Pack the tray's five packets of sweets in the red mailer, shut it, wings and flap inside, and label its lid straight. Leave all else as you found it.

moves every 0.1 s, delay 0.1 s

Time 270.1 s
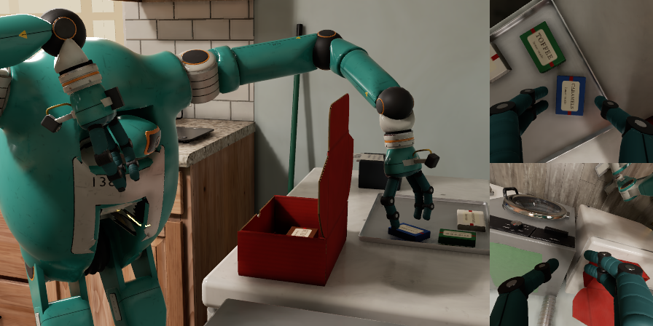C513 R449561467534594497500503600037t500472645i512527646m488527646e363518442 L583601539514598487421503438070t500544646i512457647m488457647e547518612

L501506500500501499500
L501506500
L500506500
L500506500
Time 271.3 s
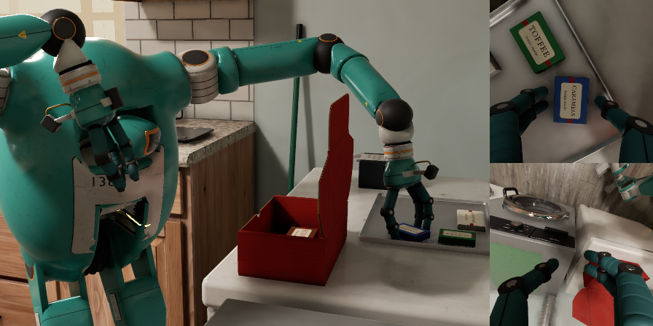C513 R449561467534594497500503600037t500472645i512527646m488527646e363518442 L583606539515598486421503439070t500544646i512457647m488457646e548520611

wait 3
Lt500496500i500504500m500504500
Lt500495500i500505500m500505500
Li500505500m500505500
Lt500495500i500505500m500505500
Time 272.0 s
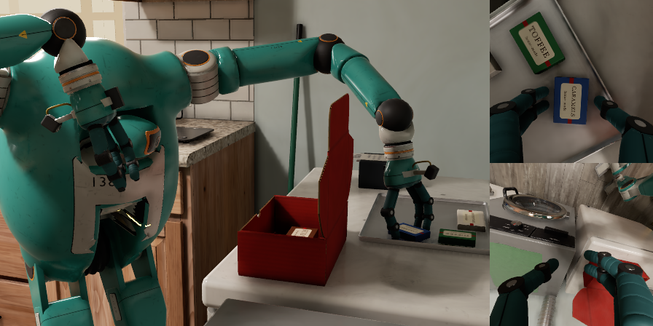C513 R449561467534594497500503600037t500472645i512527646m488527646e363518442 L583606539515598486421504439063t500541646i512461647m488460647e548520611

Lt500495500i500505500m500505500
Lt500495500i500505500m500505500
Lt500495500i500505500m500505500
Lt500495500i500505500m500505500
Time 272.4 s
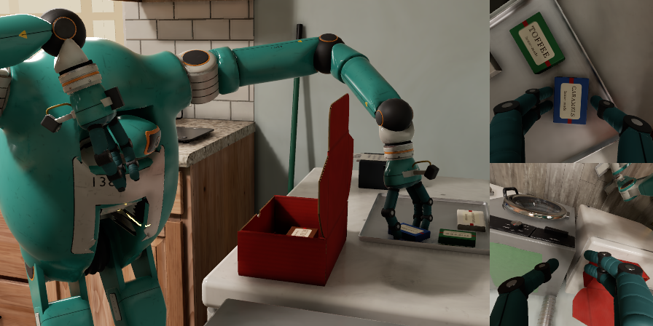C513 R449561467534594497500503600037t500472645i512527646m488527646e363518442 L583606539515598486421504439053t500536646i512466647m488465647e548520611

Lt500495500i500505500m500505500
Lt500495500i500505500m500505500
Lt500500499i500500499m500501500
Lt500493498i500505499m500504499
Lt500487497i500509498m500508498
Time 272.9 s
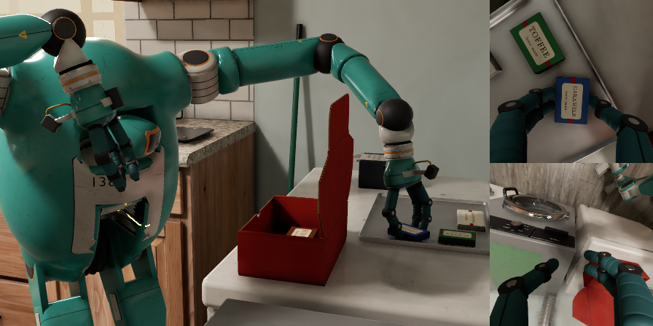C513 R449561467534594497500503600037t500472645i512527646m488527646e363518442 L583606539515598487421504439048t500534646i512469647m488469647e548520611

Lt500483496i500513498m500512498
L500498500i500513497
L499489501t500484496m500512497
L499477503500501500500
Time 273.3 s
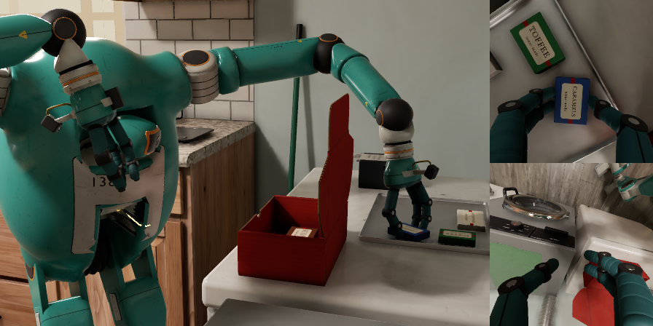C513 R450561467534594497500503600037t500472645i512527646m488527646e363518442 L583604539515598487421504439045t500532645i512470647m488470647e547519611

L497469514498503495500m500512497
L494467528496505490500
L492473542497506489500
L490480550499508491500
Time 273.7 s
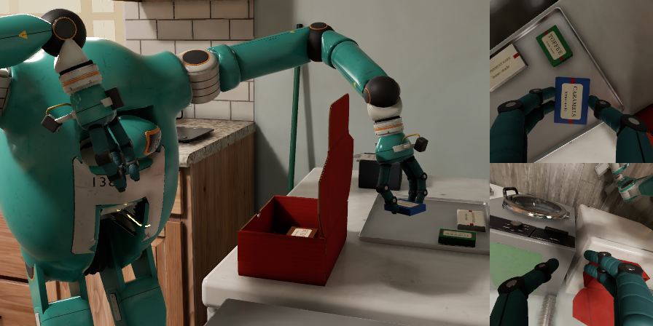C513 R449561468534594497500503600037t500472645i512527646m488527646e363518442 L581591550525595482418511444045t500532645i512470647m488470646e540511626

L487483552501509493500
L482484550503510496500
L472484541504511499500e462483535
L462485531504513502500e464487530
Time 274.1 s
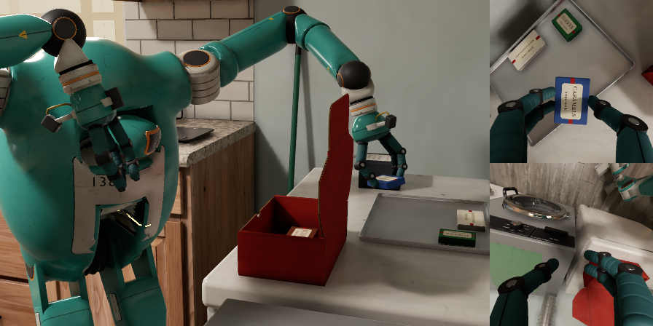C513 R450561467534594497500503600037t500472645i512527646m488527646e363518442 L572584571529594481412519457045t500532645i512470647m488470646e524501644

L457488517504513507500e475493520
L457491503504512513500
L458494493504512517500
L460496486504512517500
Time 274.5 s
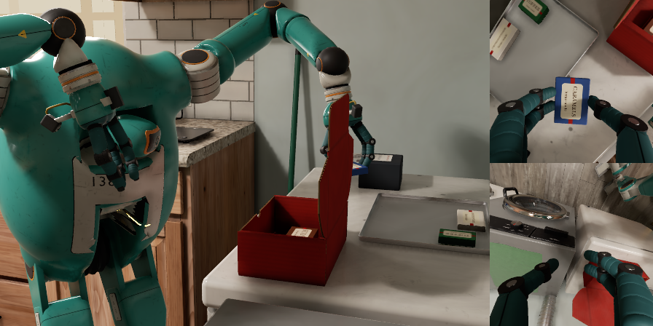C513 R449561468534594497500503600037t500472645i512527646m488527646e362518442 L553580574511598482403506475045t500532645i512470647m488470646e517499649

L460496479504512516500
L459496471504513514500
L463497463503512509500
L468498456502512504500
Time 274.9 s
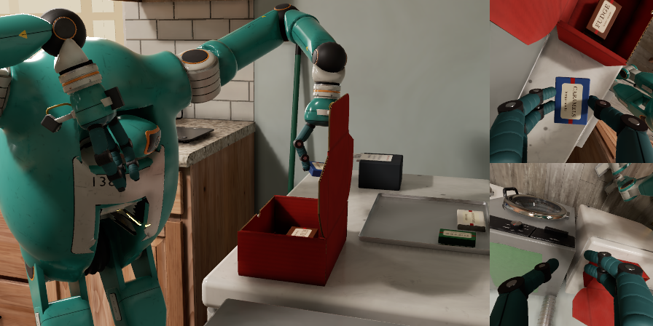C513 R449561468534594497500503600037t500472645i512527646m488527646e363518442 L536579562490599487401489493045t500532645i512470647m488470646e527503640

L474499450501511499500
L480499447498509495500
L484500446494508492500
L486500446492508490500e521512453
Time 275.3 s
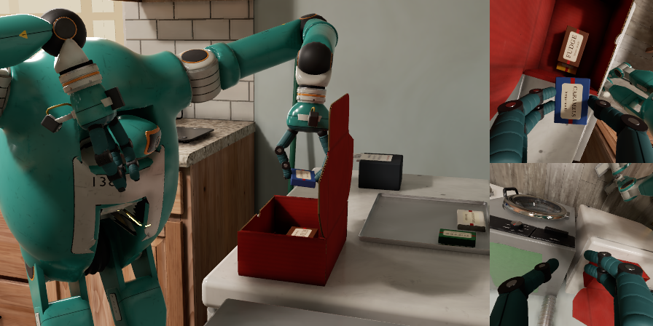C513 R450561467534594497500503600037t500472645i512527646m488527646e363518442 L527578539494599486400495508045t500532645i512470647m488470646e542510621

L486500446490508490500e517509454
L486500446489508490500
L486500446491508494500
L487502448497509498500
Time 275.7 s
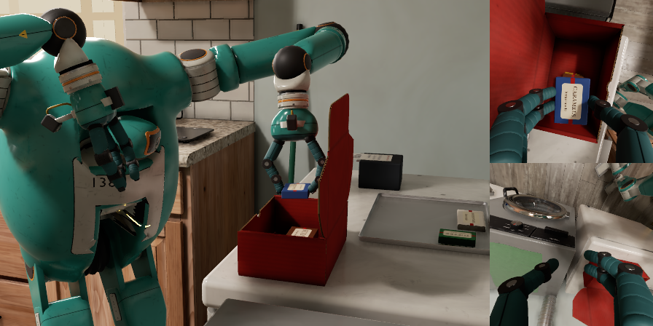C513 R449561468534594497500503600037t500472645i512527646m488527646e363518442 L521578515504596473402510520045t500532645i512470647m488470646e549514599

L490512455504509502500
L492525463509508505500
L496539480507505504500
L499545494e500520488
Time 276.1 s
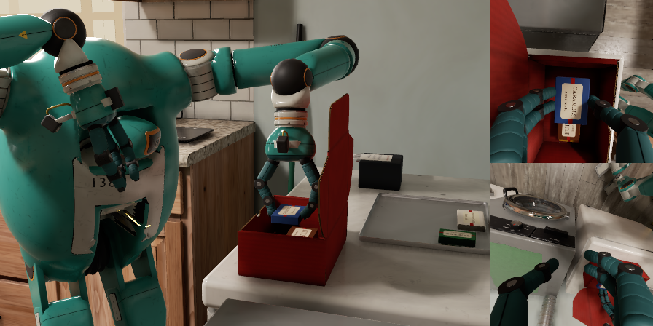C513 R449561467534594497500503600037t500472645i512527646m488527646e363518442 L518589500497598482405503531045t500532645i512470646m488470646e550523579

L500543501e501518498
L500536501e500516498
L500526501
L500515500
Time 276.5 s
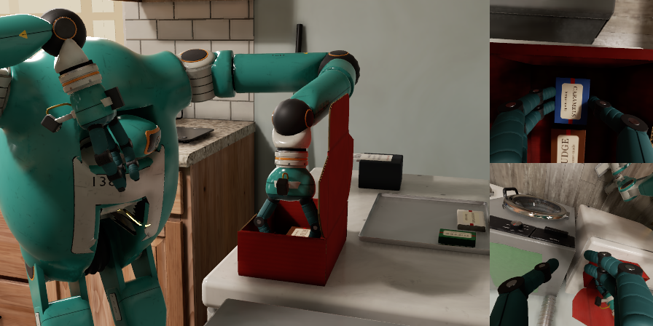C513 R449561467534594497500503600037t500472645i512527646m488527646e362518442 L518604500497598482405503531045t500532645i512470647m488470646e550530577

L500506500
hold
L500500501
hold
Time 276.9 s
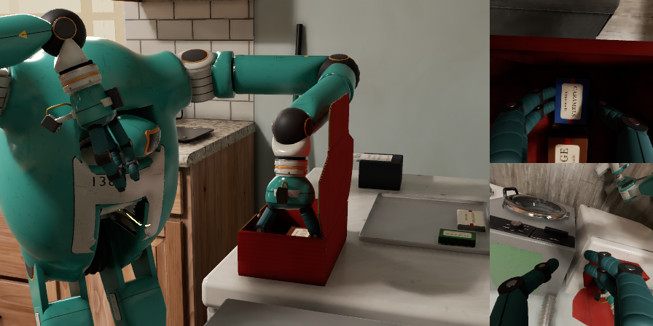C513 R449561467534594497500503600037t500472645i512527646m488527646e362518442 L518606500497598481405503531045t500532645i512470647m488470646e550531577

Lt500488497i500510498m500509498
L500500500t500496499i500503499m500503499
L500501500t500501500i500499500m500499500
Lt500502500i500498500m500498500
L500499500t500503500i500497500m500497500
L500488500t500504500i500496500m500496500
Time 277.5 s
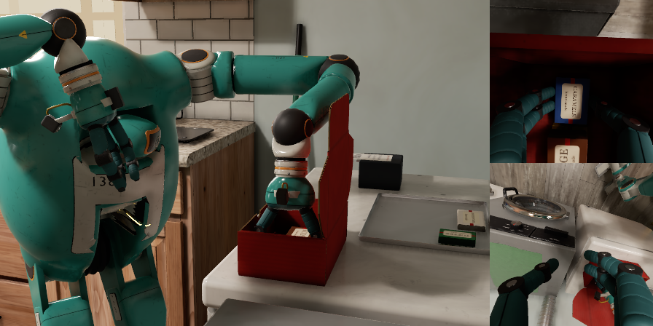C513 R450561467534594497500503600037t500472645i512527646m488527646e362518442 L518606500497598481405503531050t500534645i512468647m488468646e550531577

L500476500t500507500i500493500m500493500
L500463500t500505500
L500455502500499500500
L502453508497497498500
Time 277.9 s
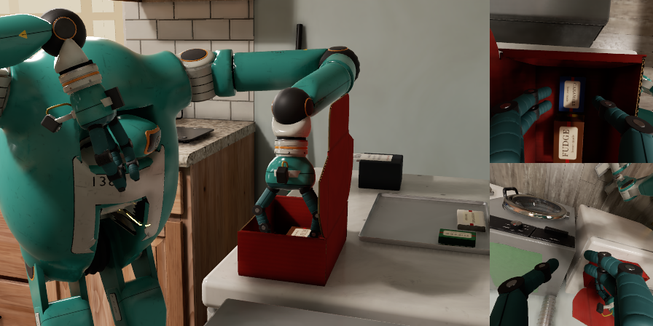C513 R450561467534594497500503600037t500472645i512527646m488527646e362518442 L518592501497598481405503530061t500540645i512462647m488462646e550524579

L504460518494495497500
L508477533493491496500
L512491545494487497500
L513499551500486501500
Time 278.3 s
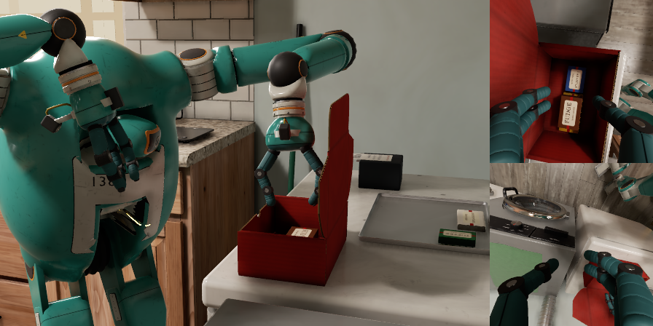C513 R449561467534594497500503600037t500472645i512527646m488527646e362518442 L521580513505596472402510517062t500540645i512461647m488461646e549516597

L514500551507487506500
L514501550511488509500
L514501551511488510500
L515500552510487510500
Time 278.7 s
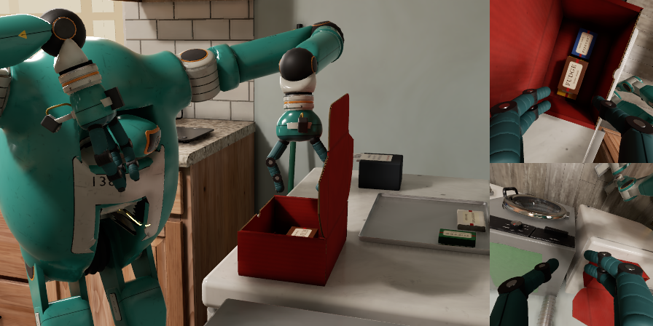C513 R450561467534594497500503600037t500472645i512527646m488527646e362518442 L527580536499599484400499499062t500540645i512461647m488461646e544511617

L515500553508487510500
L515500553505487507500
L515500553502486503500
L516501551501485501500e462486543
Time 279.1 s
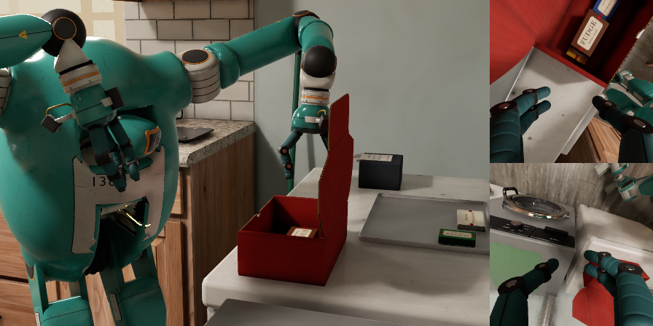C513 R450561467534594497500503600037t500472645i512527646m488527646e362518442 L533580559491599490403489478062t500540645i512461647m488461646e531503637

L519501549501484500500
L527502538501484497500
L534503525500484495500
L535504512499485491500
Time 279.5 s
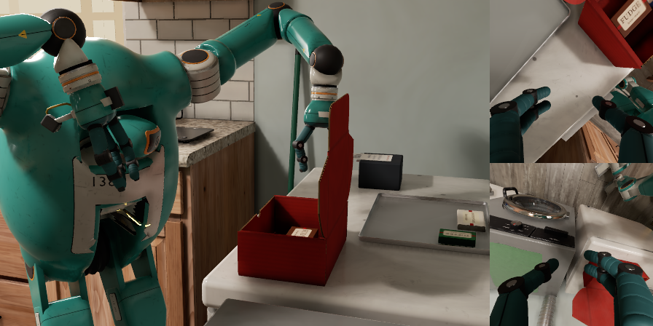C513 R449561468534594497500503600037t500472645i512527646m488527646e362518442 L544581576497599489411492456062t500540645i512461647m488461646e519500648

L533504501499487487500
L532504494498488484500
L533505490497489484500
L536506484496488486500
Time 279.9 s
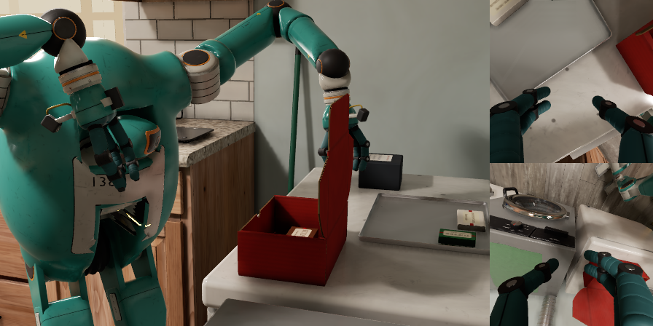C513 R449561467534594497500503600037t500472645i512527646m488527646e363518442 L559583575519597487420508440062t500540645i512461647m488461646e520499646

L540506478495486489500
L540506472495486494500
L540506466496486499500
L538506462497487501500
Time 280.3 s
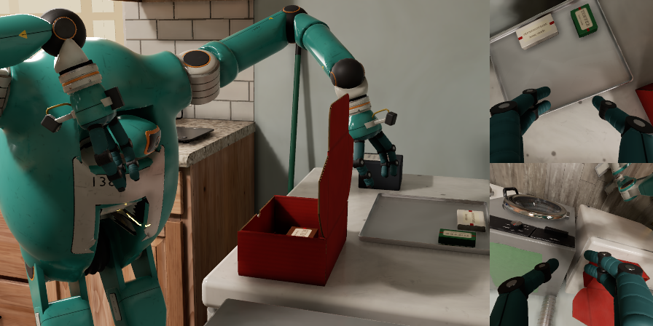C513 R449561468534594497500503600037t500472645i512527646m488527646e363518442 L577586563531594487435511425062t500540645i512461647m488461646e532505636

L537506458496487501500
L535506458497486502500
L535506458498486503500e526521452
L536506458499486505500e522520446
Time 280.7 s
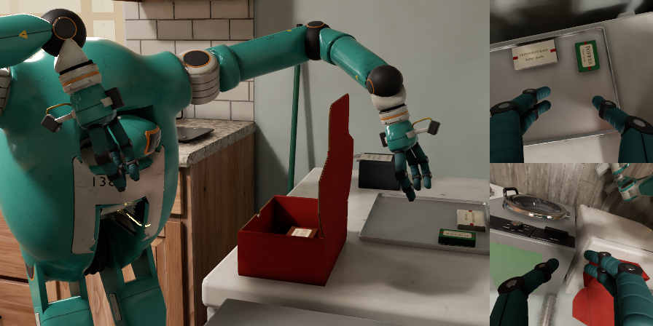C513 R450561468534594497500503600037t500472645i512527646m488527646e363518442 L592589546530595489452505412062t500540645i512461647m488461646e545515618

L536507459501487507500
L527519470502490508500
L518528481503494507500
L509525493502497504500
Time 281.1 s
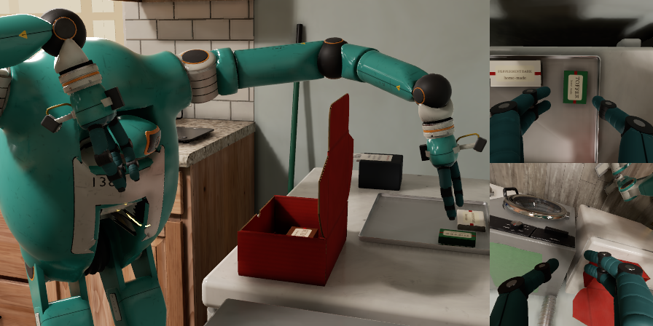C513 R450561467534594497500503600037t500472645i512527646m488527646e363518442 L604596533520598496465503406062t500540645i512461647m488461646e550525595

L503515498
L501506500
hold
hold
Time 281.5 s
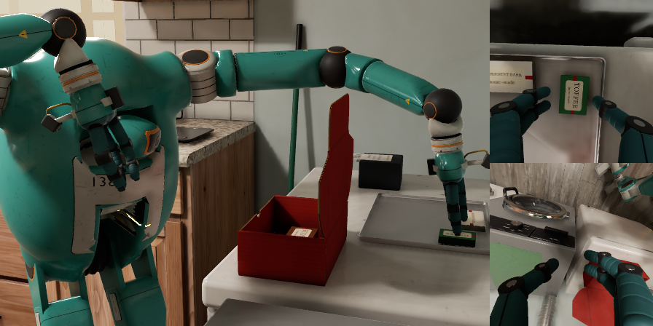C513 R449561468534594497500503600037t500472645i512527646m488527646e363518442 L605600532519598496466503406062t500540645i512461647m488461646e551527593

L501501501
L501503500500501500500
L500505499500502500500
L500505499
L501505499500501499500
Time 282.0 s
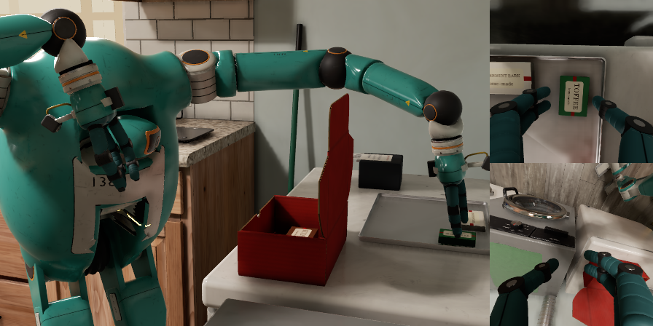C513 R449561467534594497500503600037t500472645i512527646m488527646e363518442 L605602532519598496464503407062t500540645i512461647m488461646e551528593

L500506499
L500506500
L500506500
L500506500
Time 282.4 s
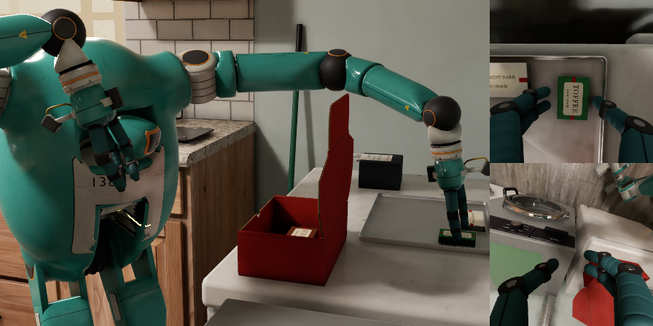C513 R449561467534594497500503600037t500472645i512527646m488527646e363518442 L606604532519598496464503407062t500540645i512461647m488461646e551529592

L500506500
L500505500
L500506500
L500506500
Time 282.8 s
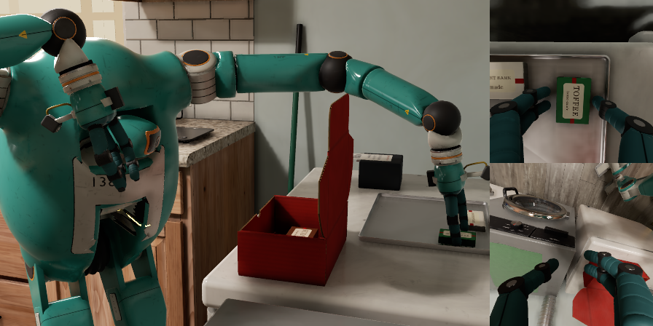C513 R449561467534594497500503600037t500472645i512527646m488527646e363518442 L605606532520598496464503407062t500540645i512461647m488461646e551530592

L500500500
Lm500500501
hold
hold
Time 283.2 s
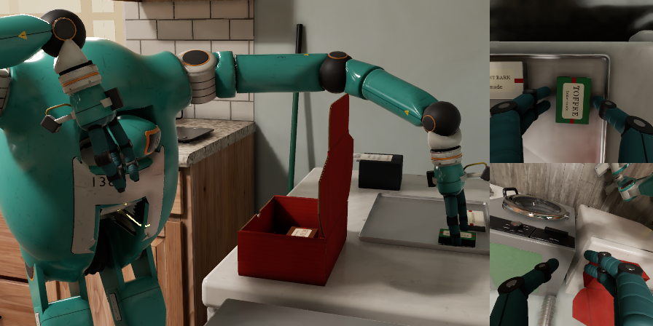C513 R450561467534594497500503600037t500472645i512527646m488527646e363518442 L605606532519598496464503407062t500540645i512461647m488461646e551530592

hold
hold
Lt500495500i500505500m500505500
hold
Lt500495500i500505500
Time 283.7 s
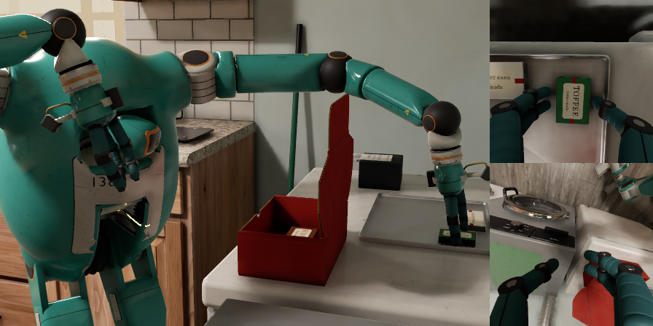C513 R449561468534594497500503600037t500472645i512527646m488527646e363518442 L605606532520598496464504407057t500537645i512464647m488462647e551530592

Lt500495500i500505500m500505500
Lt500495500i500505500m500505500
Lt500495500i500505500m500505500
Lt500499500i500501500m500505500
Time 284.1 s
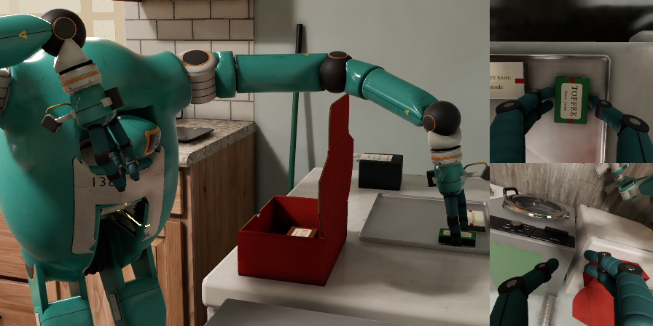C513 R449561468534594497500503600037t500472645i512527646m488527646e363518442 L605606532520598496464504407048t500533646i512468647m488466647e551530592

Lt500501500m500505500
Lm500505500
Lm500505500
Lt500499500m500501500
L500501500t500493499i500505499m500504499
Lt500487497i500510498m500509498
Lt500483495i500512497m500512497
L500494500t500485496
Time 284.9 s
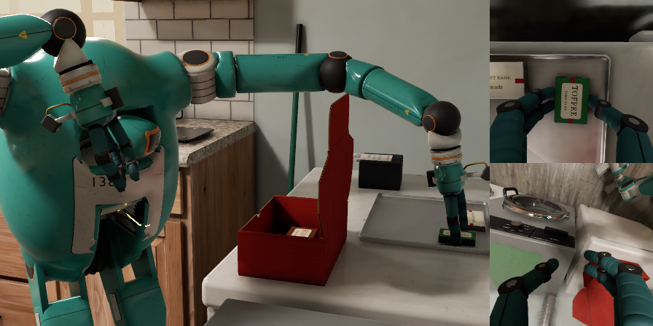C513 R449561467534594497500503600037t500472645i512527646m488527646e363518442 L605606532520598496464504407045t500532645i512469646m488469646e551530592

L500483500t500485496i500513497m500513497
L495473506498502498500
L486469517497506493500
L476471528497510491500
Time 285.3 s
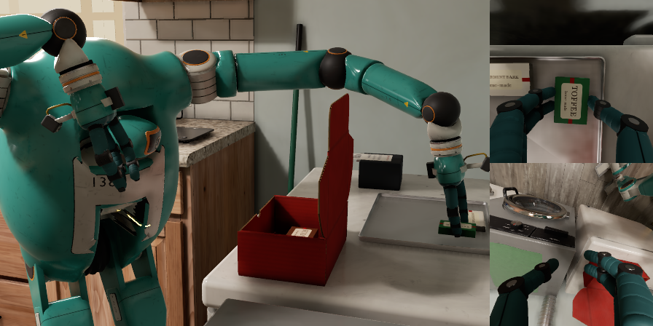C513 R450561467534594497500503600037t500472645i512527646m488527646e363518442 L604598534522597494462503408045t500531645i512469646m488469646e550523601

L468480537498512492500
L465487540500513494500
L464489541502514496500
L464488540503514498500
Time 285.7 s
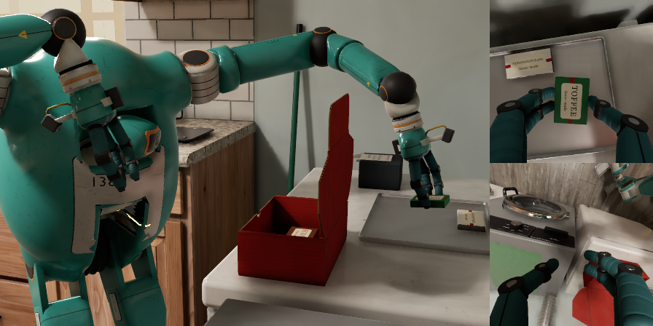C513 R449561468534594497500503600037t500472645i512527646m488527646e362518442 L590590549532594487446507416045t500531645i512469646m488470646e541512624

L463487541504514499500
L462488540504514500500
L460489537504514500500e465479535
L458490531504514504500e467485529
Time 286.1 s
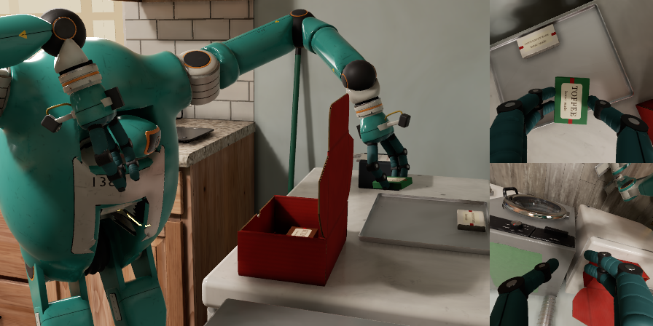C513 R449561468534594497500503600037t500472645i512527646m488527646e362518442 L574584566531594486430513429045t500531645i512469646m488470646e527502640

L459491524505513509500
L462493518505513513500
L466493512504512515500
L467495507503512517500
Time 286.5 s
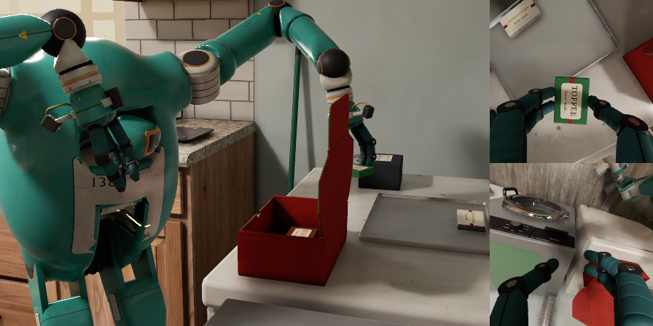C513 R449561467534594497500503600037t500472645i512527646m488527646e363518442 L556580576517598487417507445045t500531645i512469646m488470646e517498648

L467496502503513517500
L467496491502514513500
L466496477501516507500
L469497464500517504500
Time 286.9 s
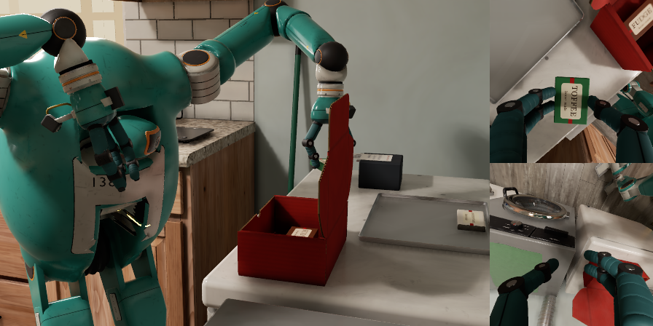C513 R450561468534594497500503600037t500472645i512527646m488527646e363518442 L542579574495599489408491462045t500531645i512469646m488470646e520499646

L477499453500516502500
L483500447500515500500
L486500446498514497500
L485499446495513494500
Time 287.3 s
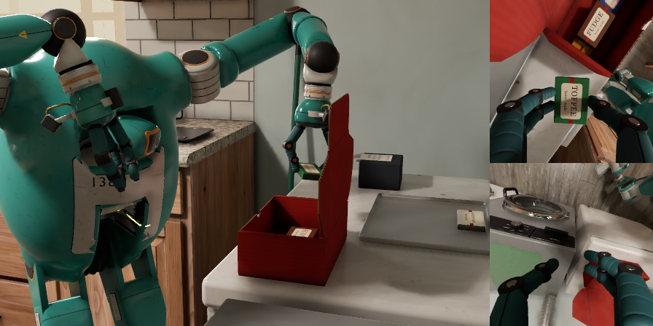C513 R450561467534594497500503600037t500472645i512527646m488527646e363518442 L532578554491599491402490485045t500531645i512469646m488470646e537507630

L484499447492513492500e524513455
L484500448491512490500e520511456
L485500448489512490500
L485501448490513492500
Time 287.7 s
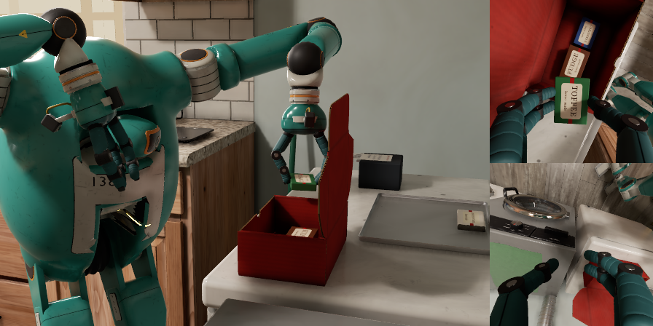C513 R449561468534594497500503600037t500472645i512527646m488527646e363519442 L525578530501598482400502505045t500531645i512469646m488470646e546513610

L486498447493513495500
L487503449499513499500
L488510453506513503500
L491522465507510504500
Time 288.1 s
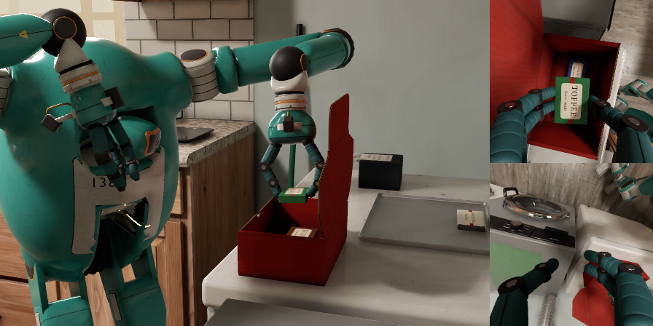C513 R449561468534594497500503600037t500472645i512527646m488527646e363518442 L520579508501597476403507524045t500531645i512469646m488470646e550519587

L495537482503505503500
L499543496
L500540502500500500500e500516497
L500529501
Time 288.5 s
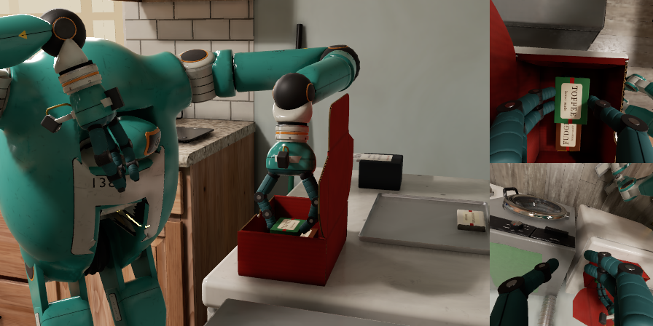C513 R450561468534594497500503600037t500472645i512527646m488527646e363518442 L518594501496598481405502531045t500531645i512469646m488470646e550528579

L500519500
L500510500
L500504501
hold
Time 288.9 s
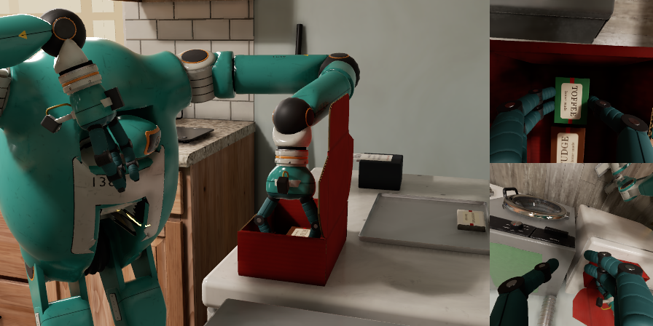C513 R449561467534594497500503600037t500472645i512527646m488527646e363518442 L518602501496598481405502531045t500531645i512469646m488470646e550530579

hold
hold
L500500499t500492499i500506499m500506499
L500501499t500501500i500501500m500501500
L500501500t500501500i500498500m500498500
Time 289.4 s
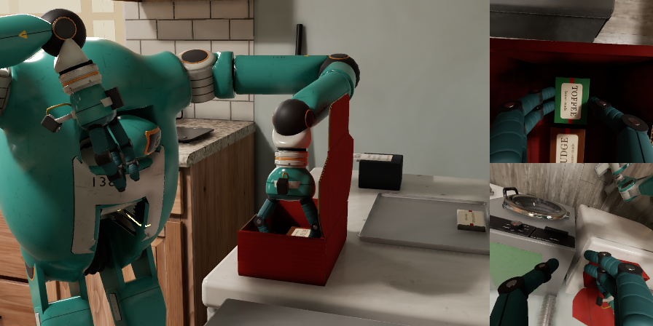C513 R450561467534594497500503600037t500472645i512527646m488527646e363518442 L518602501496598481405502531046t500532645i512469646m488469646e550530579

L500498501t500502500i500497500m500497500
L500488500t500503500i500496500m500496500
L500476500t500508500i500492500m500492500
L500462500t500516500i500485500m500485500
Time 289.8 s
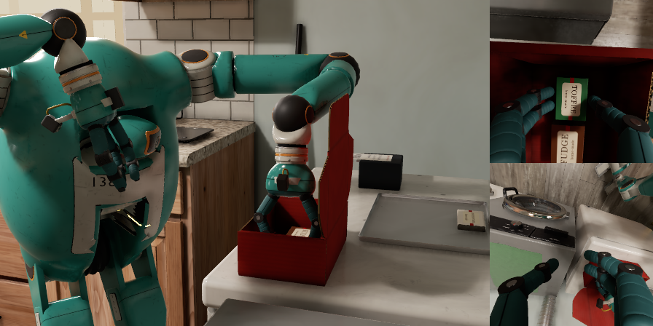C513 R450561467534594497500503600037t500472645i512527646m488527646e363518442 L518597501496598481405502531054t500536645i512465646m488465646e550528580

L500455503t500522500i500478500m500478500
L502459516497496498500t500523500i500474500m500474500
L505470531494491497500t500524500i500477500m500477500
L508481543495488498500t500515500m500485500
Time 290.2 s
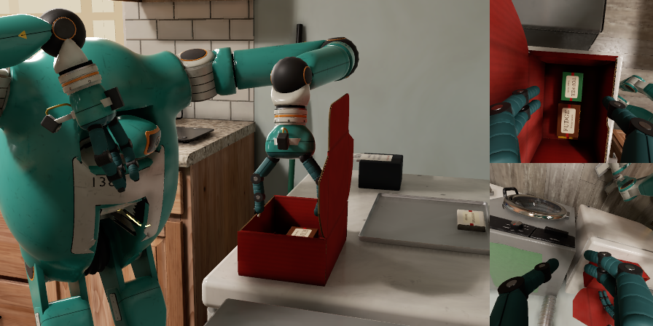C513 R449561467534594497500503600037t500472645i512527646m488527646e362518442 L519580507500597476403506524109t500563646i512437647m488437647e550519589

L509490551499487500500t500508500i500490499m500490499
L509494552505488505500t500506500i500495500m500495500
L510494551510489509500t500504500
L510494550511489510500
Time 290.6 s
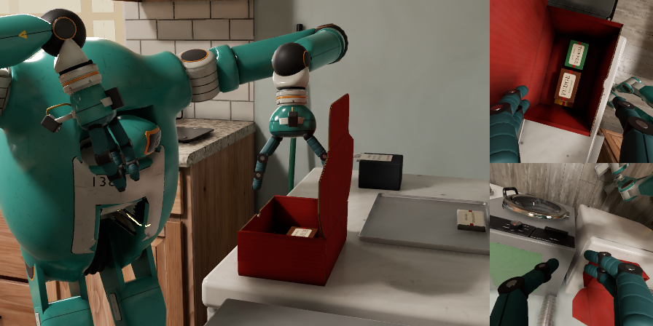C513 R449561468534594497500503600037t500472645i512527646m488527646e362518442 L523576530499598481400500507126t500575646i512427647m488427647e546512612

L510494551511488510500
L510493553508487508500t500499500
L511493553504486505500
L514495553502485502500e459481552
